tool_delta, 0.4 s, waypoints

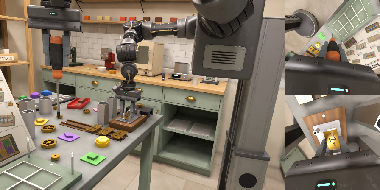R -50 336 958, 0 100 0, -91 0 41, 39. L -204 60 524, 0 100 0, -99 0 -16, 29. Base. Camera 388, 2 24 97, 100 -7 0

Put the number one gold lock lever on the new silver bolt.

R500500500500500500515 L500500500500500500471 B500500500
